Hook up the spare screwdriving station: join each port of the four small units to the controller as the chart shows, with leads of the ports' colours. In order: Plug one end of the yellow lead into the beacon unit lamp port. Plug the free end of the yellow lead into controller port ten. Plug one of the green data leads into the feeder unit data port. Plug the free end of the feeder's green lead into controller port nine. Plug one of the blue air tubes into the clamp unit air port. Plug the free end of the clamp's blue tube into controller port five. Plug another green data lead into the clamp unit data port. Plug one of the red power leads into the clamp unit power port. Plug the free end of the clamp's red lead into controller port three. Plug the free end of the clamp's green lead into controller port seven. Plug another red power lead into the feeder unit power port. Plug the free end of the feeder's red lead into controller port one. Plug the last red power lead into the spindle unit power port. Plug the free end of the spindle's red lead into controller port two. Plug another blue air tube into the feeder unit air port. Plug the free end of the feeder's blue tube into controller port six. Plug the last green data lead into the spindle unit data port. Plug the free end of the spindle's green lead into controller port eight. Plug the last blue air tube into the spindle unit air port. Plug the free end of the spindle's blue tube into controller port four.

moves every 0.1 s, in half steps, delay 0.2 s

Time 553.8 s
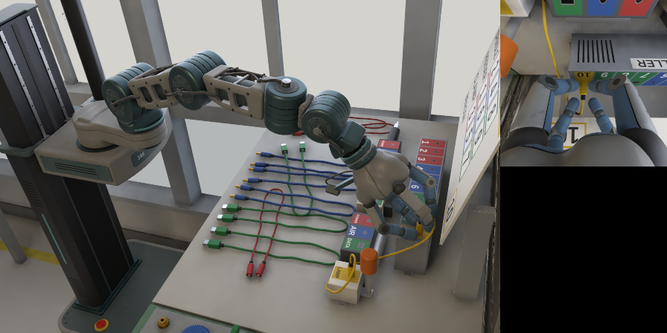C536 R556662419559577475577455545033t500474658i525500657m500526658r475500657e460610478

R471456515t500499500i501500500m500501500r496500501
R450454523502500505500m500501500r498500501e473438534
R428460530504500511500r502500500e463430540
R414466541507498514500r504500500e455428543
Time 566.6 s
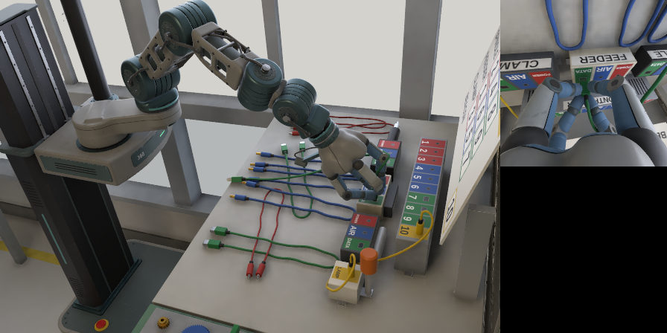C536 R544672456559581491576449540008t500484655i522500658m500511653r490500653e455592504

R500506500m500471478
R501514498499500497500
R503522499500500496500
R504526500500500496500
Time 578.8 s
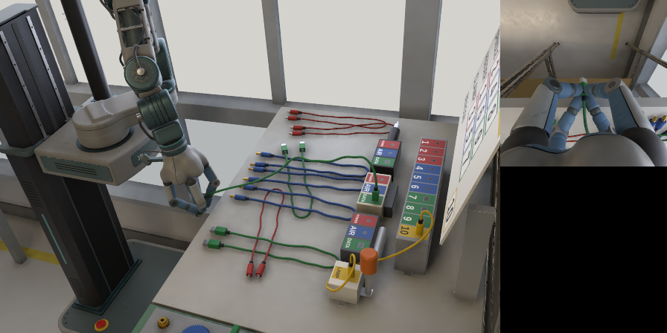C536 R446691478515599494592488539008t500485655i515500655m500512654r489500654e421574531

R500506500t500503497i491500494m500494496r505500496
Rt500490502i509500501m500512503r487500503
Rt500486503i515500502m500517504r482500504
Rt500485503i517500503m500519504r480500504
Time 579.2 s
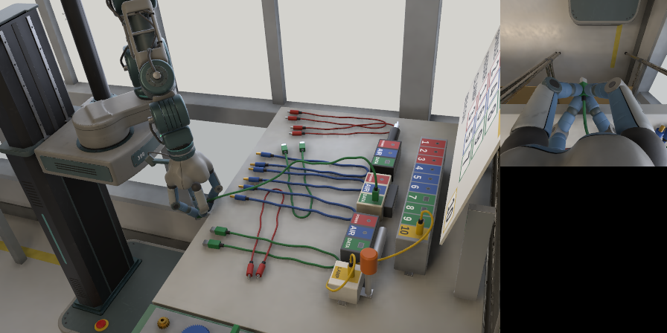C536 R446693478508600496592494538010t500484655i515500655m500513654r488500654e425576528

Rt500492501i511500502m500511502r489500502
Rt500498500i504500501
R503500499t500502500i499500500m500501501r499500501
R503492499t500504499i494500498m500496499r504500499
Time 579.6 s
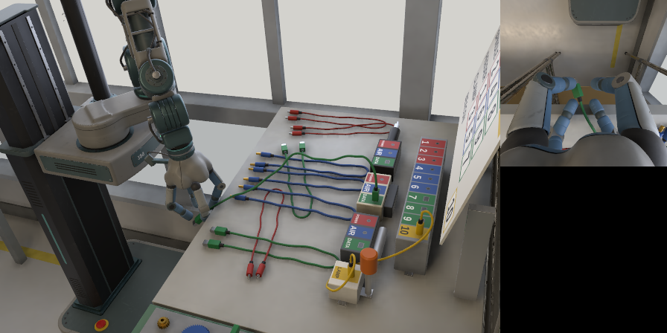C536 R445693478508600496592494538041t500469658i531500658m500529657r471500657e425576528

R500476500t500512495i480500492m500482493r518500493
R497466501t500521489i467500482m500467482r533500482
R496466503t500522488i467500480m500467479r534500479
R497478501t500495503i505500504m500506504r495500504
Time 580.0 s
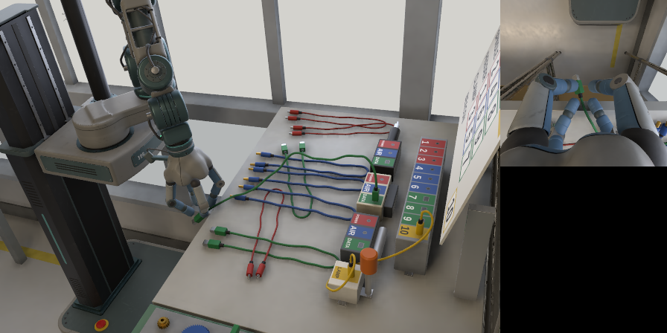C536 R445690478508600496592494538023t500477655i520500654m500519654r480500654e424575529

R498490499t500486508i517500509m500516508r482500509
Ri517500508m500516507
Rm500511504
Ri505500502
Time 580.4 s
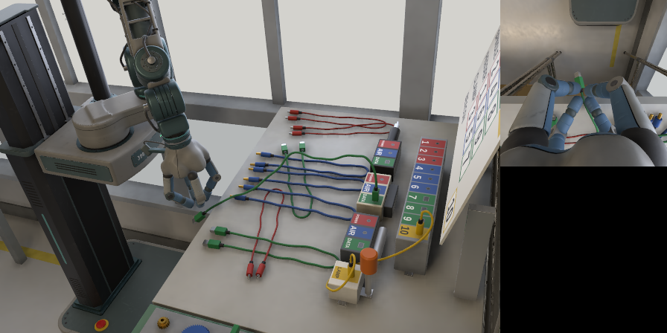C536 R445686478508600496592494538023t500477656i519500655m500519655r481500655e423573533

hold
hold
R500502500499496493500t500498500i503500500m500503500r497500500
R498504499498492486500
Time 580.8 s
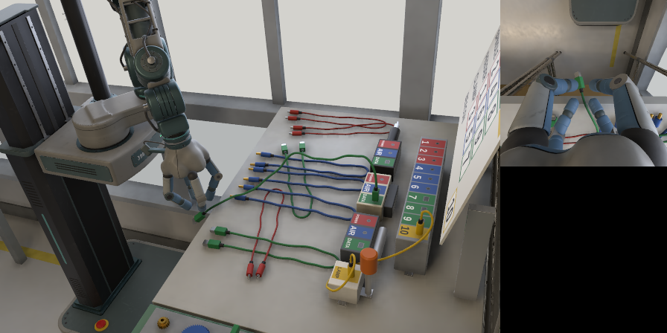C536 R445686478508600496592494538034t500474657i526500658m500526657r474500658e423573533

R495506497495490478500t500498500i502500500r498500500
R494508495493488472500
R493508497492486470500
R495508497493484468500
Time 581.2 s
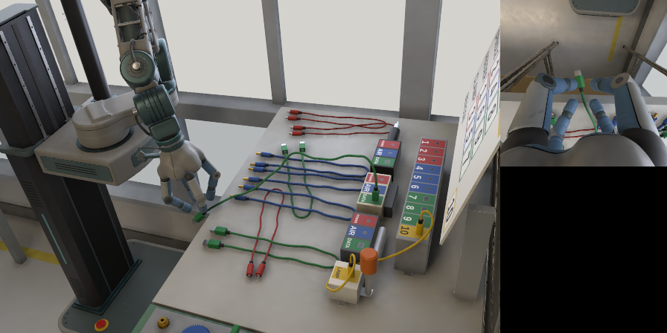C536 R445687478520598494588484544038t500472657i529500657m500529657r471500658e420573532

R493508497493484468500
R493510497493486468500
R493510497493486468500e462514445
R495510496492486470500e461516437
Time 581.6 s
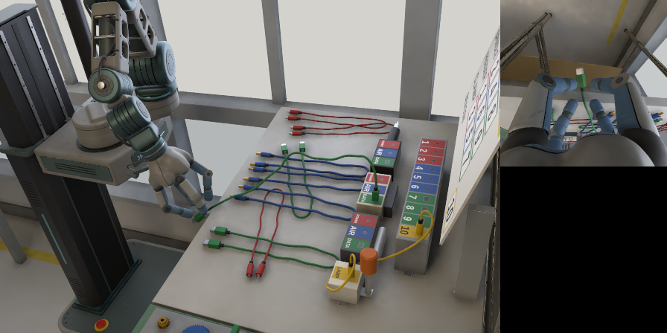C536 R444688477543590493577468555039t500471657i529500658m500529657r471500658e414574527

R496508494495488473500
R499508497497490479500
R504516500497494488500
R510524498
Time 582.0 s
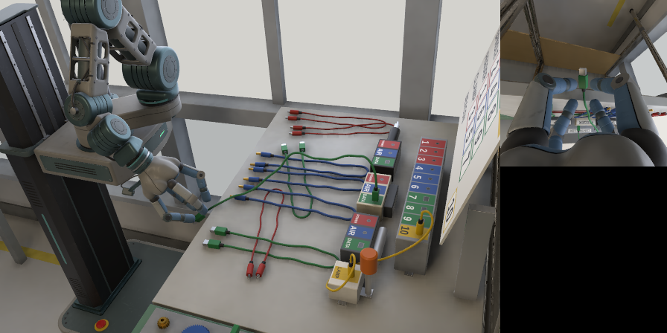C536 R444690476561579494563456564039t500471657i529500658m500529657r471500658e405578516

R509516500
hold
hold
Rt500505500i495500500m500495501r503500501
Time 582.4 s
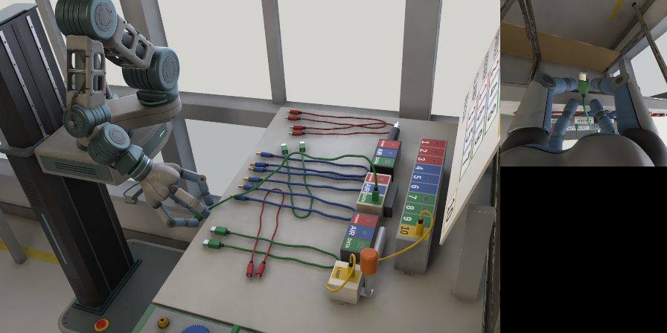C536 R445693476564577494560455565039t500471657i529500658m500529657r473500657e403582511

Rm500490501
Ri495500500m500494500r504500500
Rt500505500i495500500m500494500r505500500
Ri495500500r505500500
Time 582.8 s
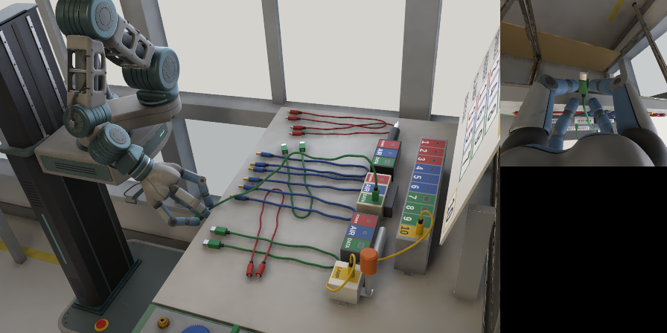C536 R445693476564577494561455565029t500475657i525500658m500524658r475500658e403582511

Rt500502499i496500498m500495498r504500498
Rt500502499i495500498m500495498r504500498
R500502500501506503500t500504498i493500497m500493498r505500498
R499502502501514507500t500504499i494500498m500495499
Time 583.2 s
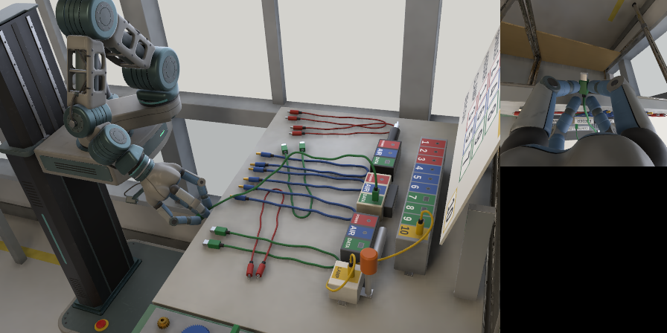C536 R445693476564577494561455565022t500478657i522500658m500519657r480500657e403582511

R498502504503520512500
R498502504502524514500r501500500
R501502503504526515500
R501502503505526513500t500499501i503500502m500506502r496500502
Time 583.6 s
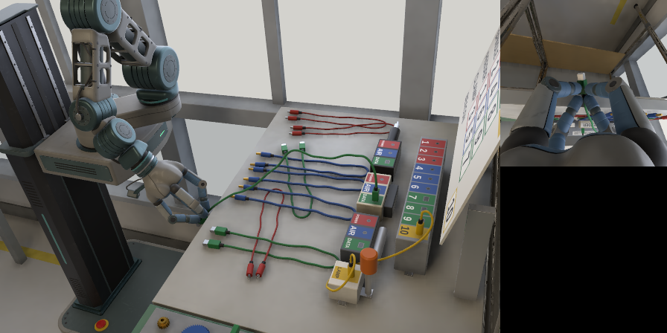C536 R445694477558581488570458557012t500482656i516500656m500513656r484500655e405580514

R501502503503520512500
R499500502500514509500t500499501
hold
hold
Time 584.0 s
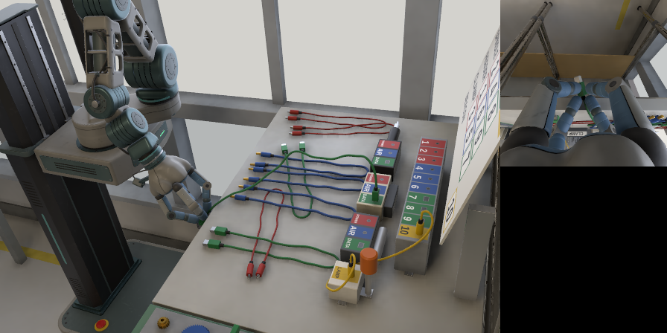C536 R445695477548586482582464544018t500481657i518500657m500518657r482500657e410576520

hold
hold
hold
Rt500499500i502500500m500502500r498500500
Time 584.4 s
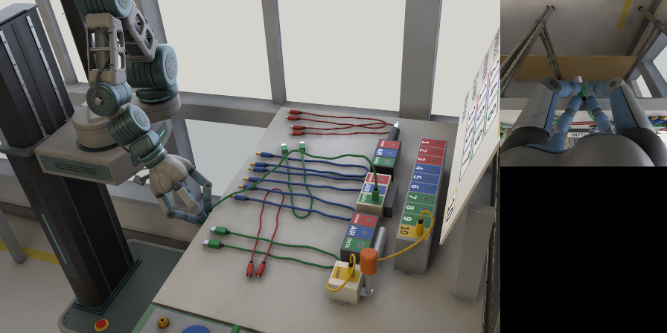C536 R445694477546586480583465542019t500481657i519500657m500519657r481500657e411575521

Rt500490500i510500500m500510500r490500500
Ri510500500m500510500
hold
hold
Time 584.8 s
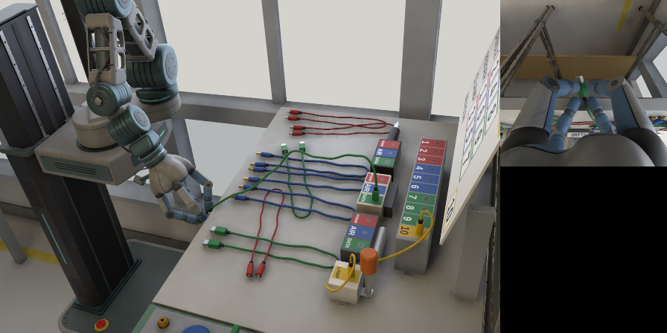C536 R445694477546586480583465542029t500476657i524500657m500524657r476500657e411575521

hold
Rt500501500i499500500m500499500r501500500
R495494502t500502499i496500499m500496499r503500499
R489482504t500506497i490500496m500490496r510500496
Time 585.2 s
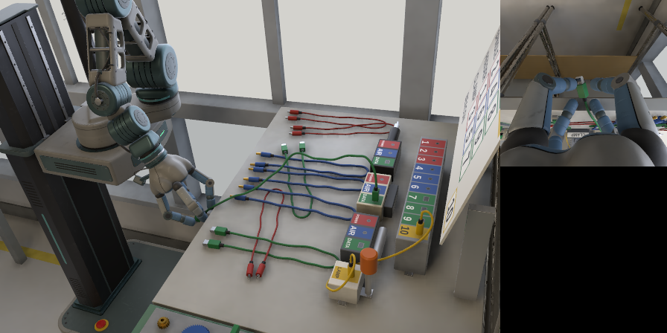C536 R445694477546586480583465542039t500471657i529500657m500529657r471500657e411575521

R487476505t500503500i496500499m500496499r504500499
R487476505t500505499i492500497m500492497r508500497e495494533
R491482505502500501500t500497502i505500502m500505502r495500502
Ri506500502
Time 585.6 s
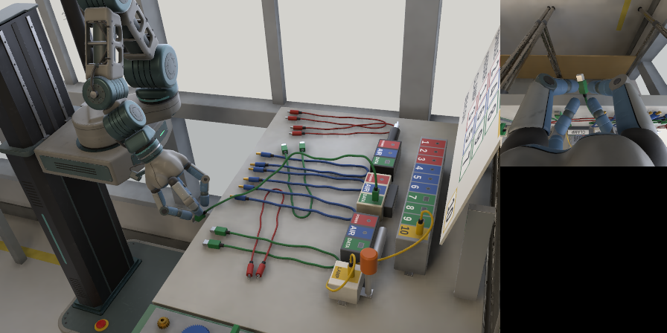C536 R442691478546586480583465542028t500475656i522500655m500523655r477500655e411574524

hold
hold
R498500499501500498500
R499500497501496494500r499500501
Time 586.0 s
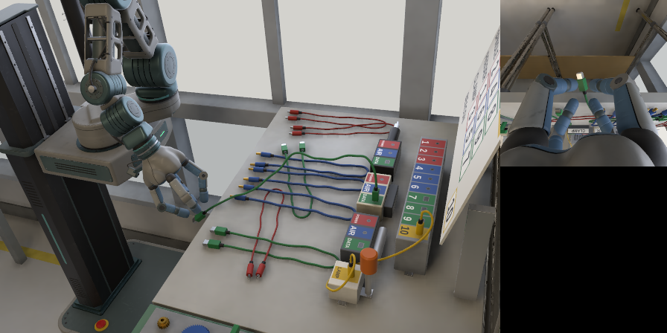C536 R442689478546587481584465542035t500473657i527500657m500527657r473500657e411573528

R498502495504490486500
R499504493508484479500
R497506492509480476500
R495506491509478471500e453534416
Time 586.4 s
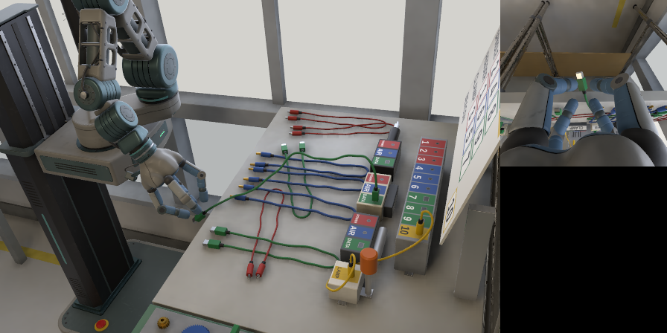C536 R442689478553584485579458545036t500472657i528500657m500527657r472500658e409574524

R496504489510476469500e450536404
R499504488510476469500
R498506490510476469500
R499506493510478469500
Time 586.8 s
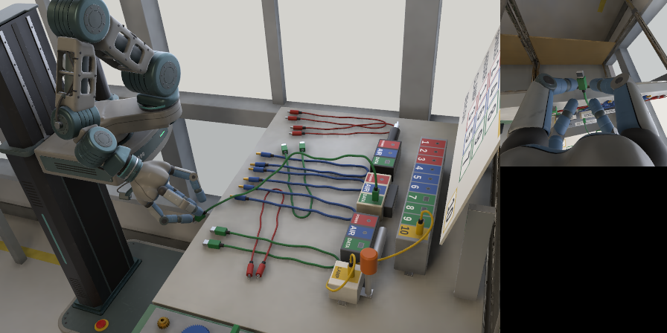C536 R442690476570571501560440553036t500472657i528500657m500527657r472500658e399581508

R498508490509478471500
R499506493507480475500
R502506496507484481500
R512512499505492489500
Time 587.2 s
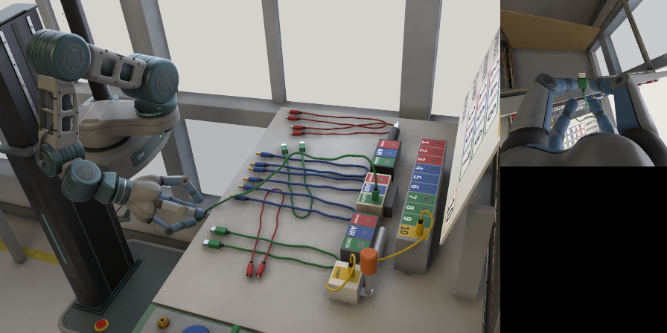C536 R441691475582554519536426557036t500472657i528500657m500527657r472500658e389594492

R519516502503498495500
R515512505
hold
hold
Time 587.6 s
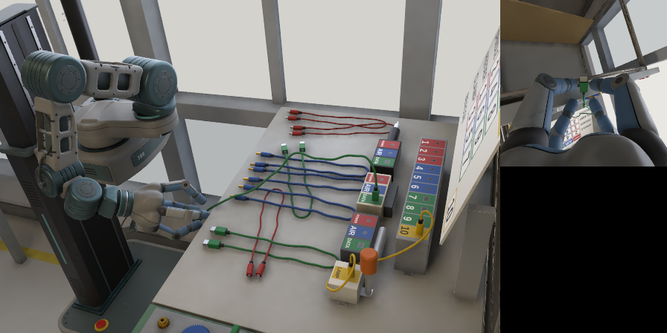C536 R444693475585547525527422556036t500472657i528500657m500527657r472500658e386602484

Rt500505500i496500500m500496500r506500500
hold
Rt500505500i496500500m500496500r506500500
Rt500505500i496500500m500496500r505500500
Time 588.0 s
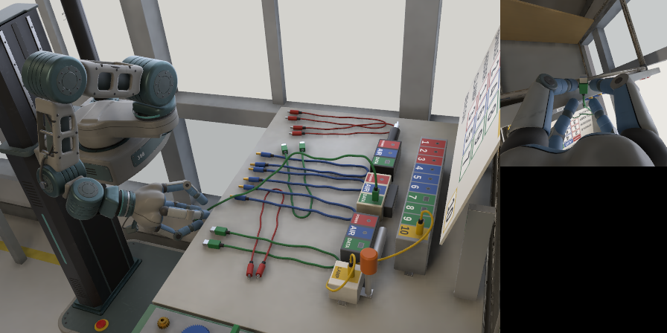C536 R444693475585547525527422556032t500475658i526500657m500526657r474500658e387602484

Ri496500500m500496500
Rt500501500i499500500m500499500r502500499
Rt500502498i495500497m500497498r505500497
Ri495500497
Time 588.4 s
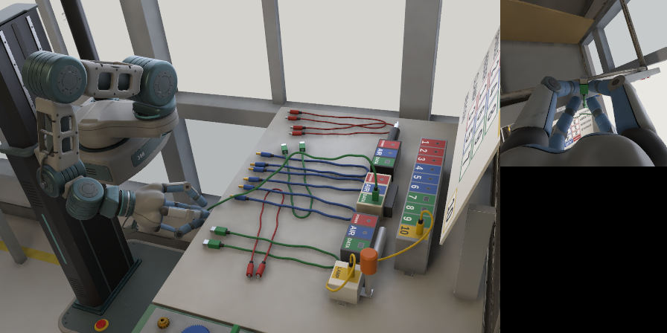C536 R444693475585547525527422556023t500479658i523500658m500521657r480500658e387602484

Rt500505498i494500497m500496498r505500498
R500500500497504505500i495500499
R501500503495508511500t500504499m500498500r502500500
R502498505494514517500
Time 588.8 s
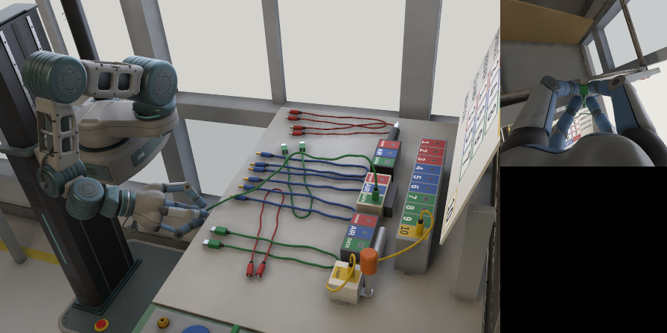C536 R444693475584548524528422556019t500480657i522500657m500518655r485500655e387602484

R501500507493518523500
R501500507492520527500
R503498508492520527500
R503498508492520527500
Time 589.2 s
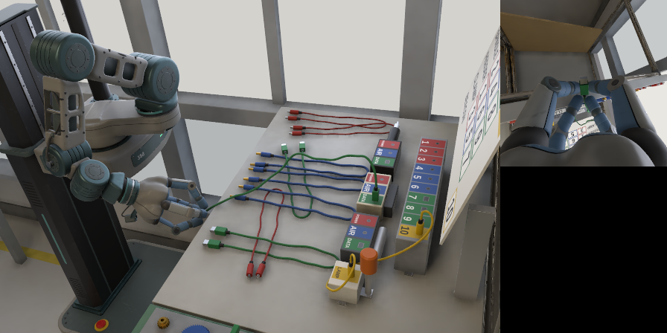C536 R445694476579560513544430556017t500480657i522500658m500517655r486500655e391594492

R503500508490520526500
R503500508490520526500
R504500506492522527500
R504500506493520525500
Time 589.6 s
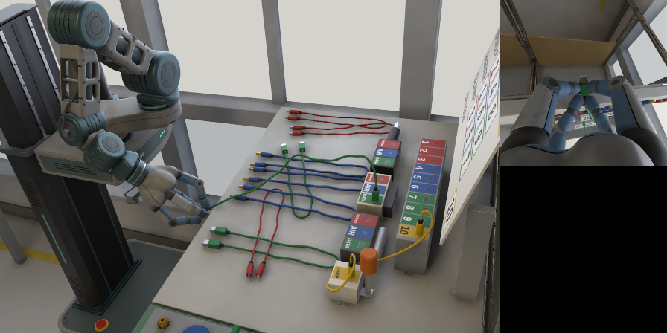C536 R445694477566575497565444552017t500481657i523500658m500517655r486500655e400584505

R503502508493518523500
R502500505493514519500e532482550
R501500503493510514500
hold
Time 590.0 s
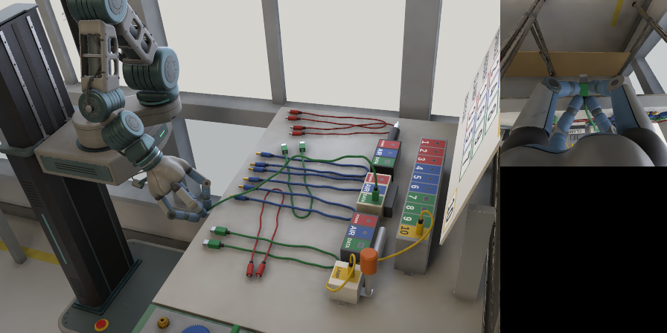C536 R445695478551585484580460544018t500480657i522500658m500517655r486500655e409576517

hold
hold
hold
R500500500502500501500
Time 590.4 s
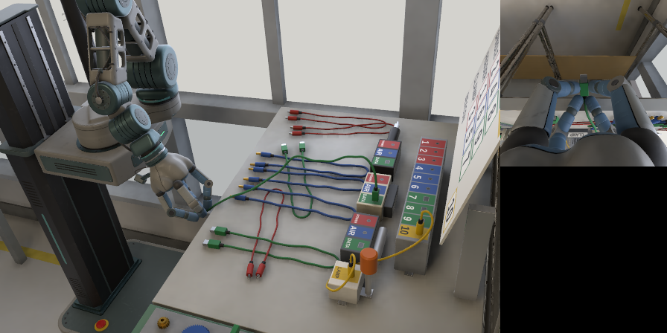C536 R445694478547586481583465542018t500480657i522500658m500517655r486500655e411575522

R501504498504500506500r499500500
R503506499504500511500t500501500i496500499m500501501r497500501
R504508500505500513500t500499500i498500500m500503502r494500502
R503510499507500514500
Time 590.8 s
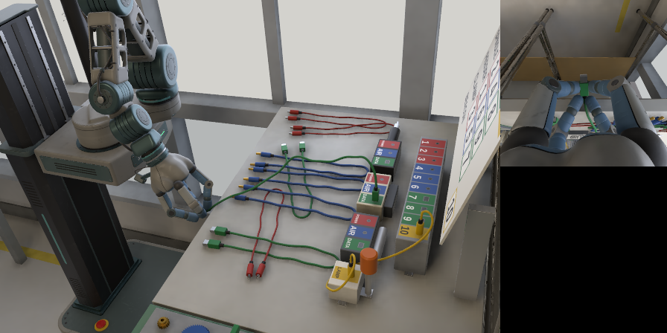C536 R445695478544588482584466542018t500480657i522500658m500517655r486500655e412575522

R503510499506500516500m500503502
R503508499506500516500t500501500i497500499
R502506501505500513500m500501500
R501504498504500511500i496500499
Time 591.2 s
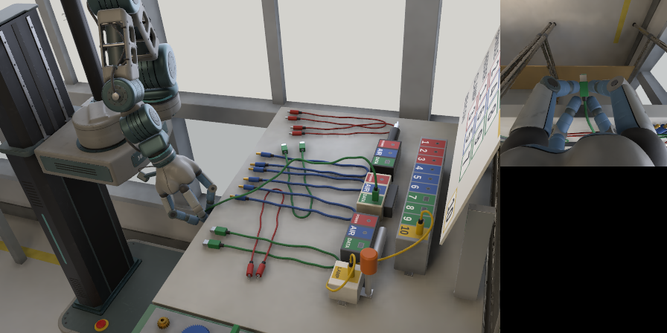C536 R445697478535593486587474541022t500479657i523500658m500520658r480500657e416575522

R503504499i496500498
Rt500502499i496500498
R500500500i496500498
Ri496500498
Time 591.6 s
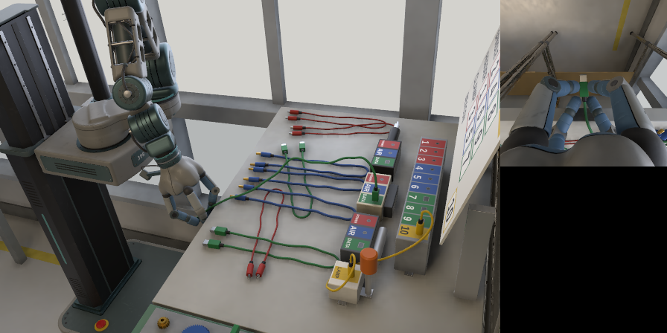C536 R445698478529595488589478540023t500478658i522500658m500521657r480500657e419575522

Rt500502499
Rt500501500i498500499m500495500r504500500
R497500501i499500500
Rr504500500
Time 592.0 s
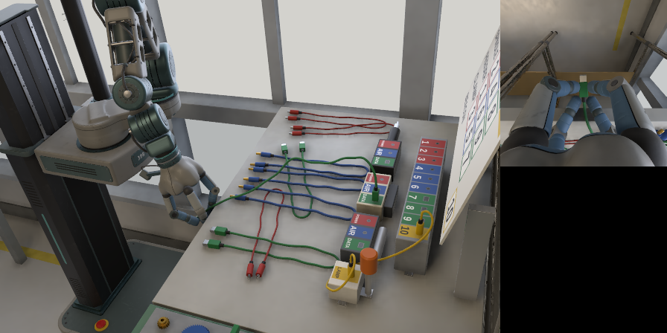C536 R445698478529595488589478540022t500479657i521500658m500521657r480500657e419575522

Ri499500500m500495500r504500500
Rm500495500r504500500
R500498500m500495500r504500500
R497490501m500500499r505500500
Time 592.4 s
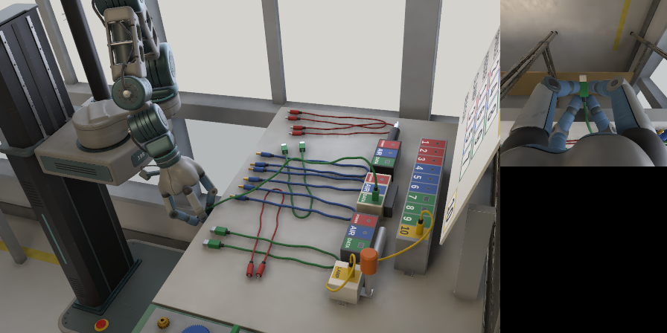C536 R445698478529595488589478540017t500479658i522500658m500515658r485500657e419575522

R500476500499500497500t500511495i483500492m500485491r514500492
R501456498498500495500t500522488i468500481m500470480r527500481
R500438500498500495500t500529482i458500470m500461469r537500469
R510430498498500490500t500526483m500466472r533500472
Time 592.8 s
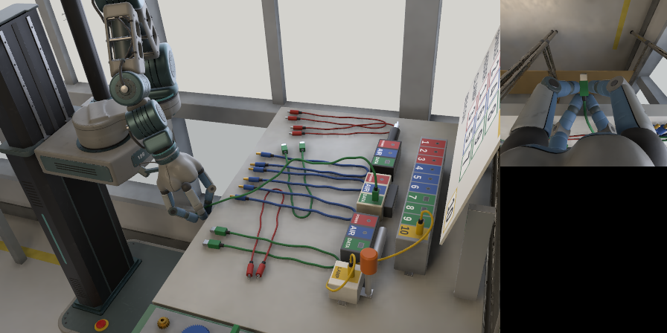C536 R445694478530595487589477540011t500481657i521500658m500510656r490500656e419573524

R524432491495500487500t500524485
R540444481493500481500
R558458476492500479500
R561470474492500479500
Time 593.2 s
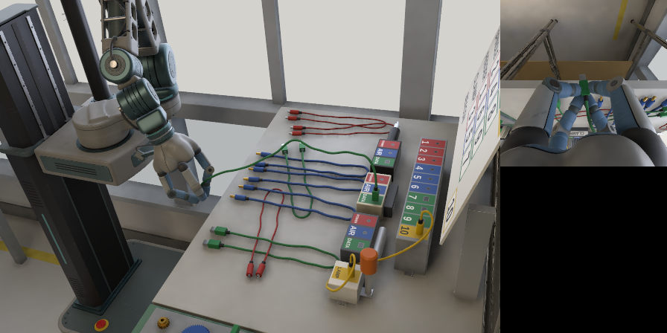C536 R449680477537591484587472541005t500485655i521500658m500508655r492500655e418569535

R550478477492500483500
R534486485495500487500
hold
Rt500518489i465500477m500472479r527500479
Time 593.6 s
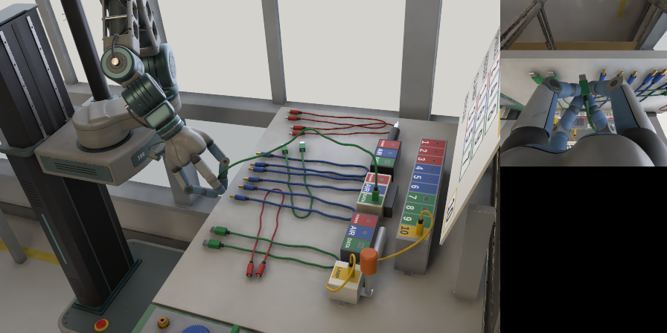C536 R460674472549585480583463542005t500485655i521500658m500508655r492500655e418569535

R500500500t500515492i469500481m500476483r523500483
hold
hold
R500496500
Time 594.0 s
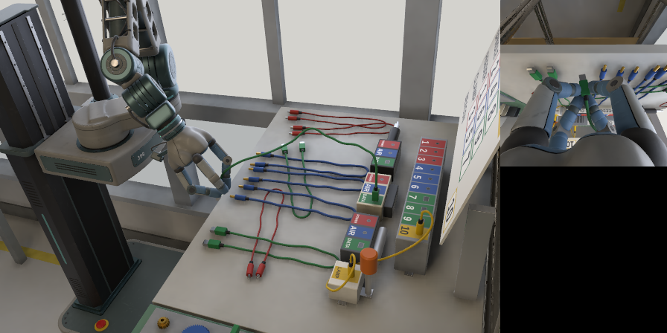C536 R461673472550584479582461543005t500484655i521500658m500508655r491500655e418569534

R511480496
R525460490
R545448479501500498500
R563444470500500496500
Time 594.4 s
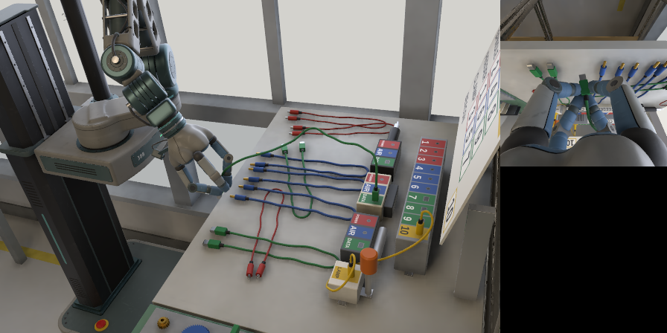C536 R463670471551584479582461543005t500484655i521500658m500509655r491500655e419569535

R581454461502500492500t500517490i466500478m500474481r525500481
R590468454503502488500
R595478450502502486500i466500479
R596480450502502486500t500520489i463500475m500471478r529500478
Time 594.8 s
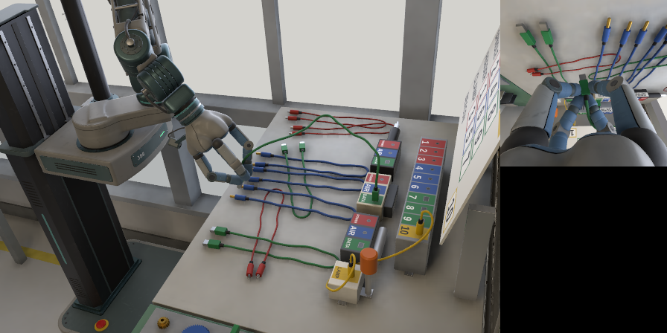C536 R478660464553582480581458542005t500484655i522500658m500509655r491500655e421569534

R596480452502500486500t500522487i459500472m500467474r532500475
R596480452502500486500t500523486i458500470m500466472r533500473
R594480451502502486500
R594480451501502487500i458500469e539536450
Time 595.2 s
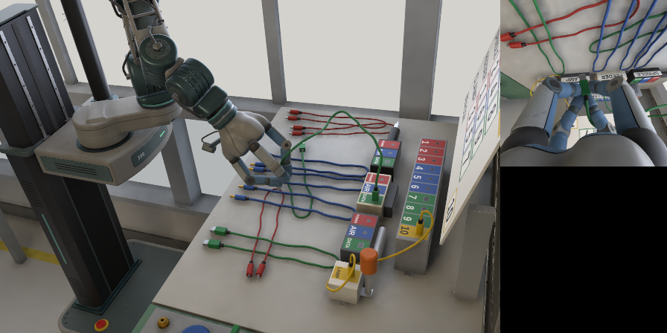C536 R498656454561577482577450540004t500485655i522500658m500508655r491500655e428573521

R596482452501502487500e543540447
R596484452502502486500
R594488451501502487500
R590490454501502489500
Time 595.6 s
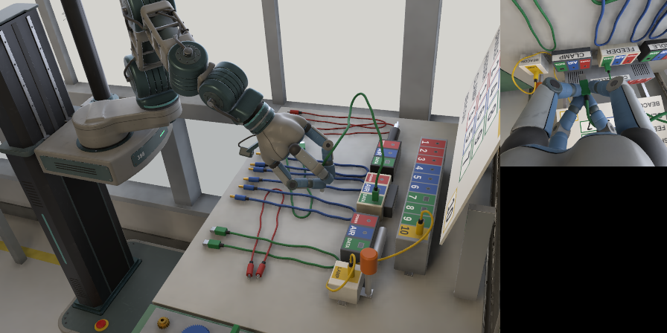C536 R519651444567573483573443538004t500485655i522500658m500508655r492500655e436580509

R585494460500502491500
R582500461499500493500
R580506462500500496500
R576512465
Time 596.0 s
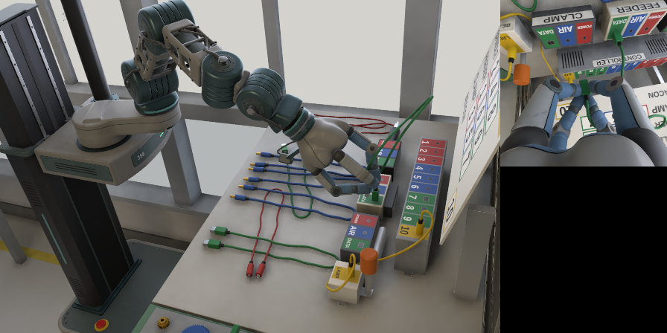C536 R539649434571569483569438536004t500485655i522500658m500508655r492500655e446588497

R564518473
R548524478
R535526483
R523528489
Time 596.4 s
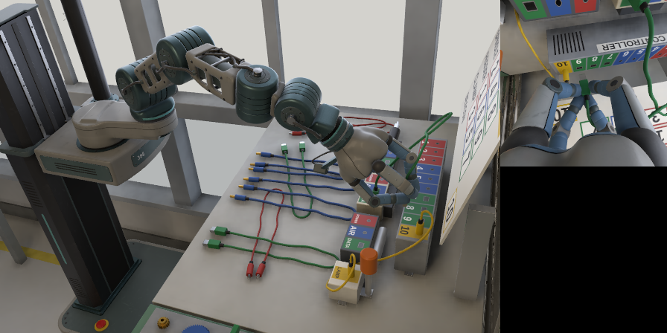C536 R554652428571568483569437536004t500485655i522500658m500508655r492500655e455600486

R512518493t500520488i461500473m500469476r530500476
Rt500517490i464500477m500472480r527500480
Rt500515492i468500480m500476483r523500483
hold
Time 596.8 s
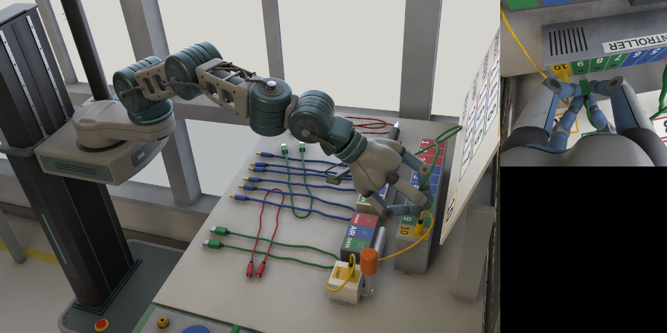C536 R558657426572568483569437536004t500485655i522500658m500508655r491500655e458606482

hold
hold
hold
hold
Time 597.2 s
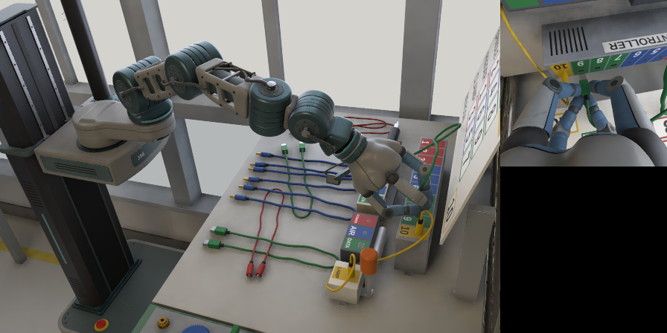C536 R558657426572568483568437536004t500485655i522500658m500509655r491500655e458606482

hold
hold
hold
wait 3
R504508497504502500500
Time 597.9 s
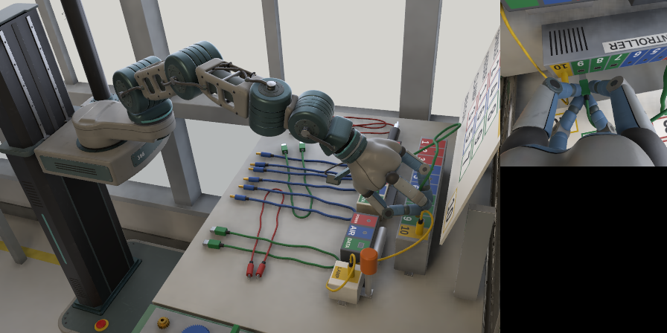C536 R558657426572568483568437536004t500485655i522500658m500509655r491500655e458606482

R507516494508504502500
R505516494
R501512498
R502508501t500516491i465500479m500474481r525500482
